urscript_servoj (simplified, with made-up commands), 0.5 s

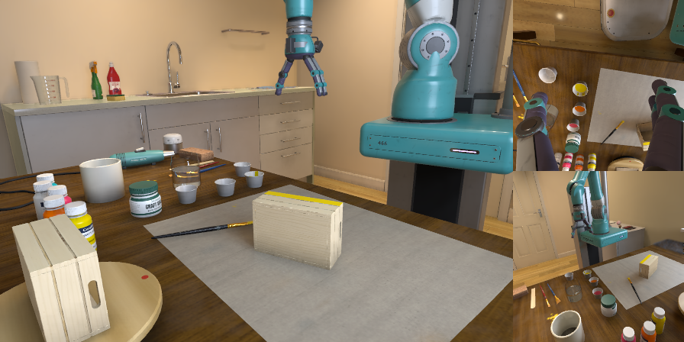R joints 59 6 126 -15 56 -164, 203 -241 955, 0 0 -100, 0 100 0, 106, tips 0 -63 122, 10 62 123, -10 62 123. Torso joints 527. Camera 911 236 994, -72 -64 -27, -65 76 -3
servoj([1.0366, 0.0977, 2.1995, -0.2624, 0.9859, -2.8694])
rq_move(0)
set_thumb([0.000, -0.063, 0.122])
set_index([0.010, 0.062, 0.123])
set_middle([-0.010, 0.062, 0.123])
set_torso([0.527])

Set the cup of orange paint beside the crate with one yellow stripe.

servoj([0.9822, 0.1883, 2.1409, -0.2508, 0.9478, -2.7048])
rq_move(50)
set_thumb([0.000, -0.050, 0.122])
set_index([0.010, 0.048, 0.123])
set_middle([-0.010, 0.048, 0.123])
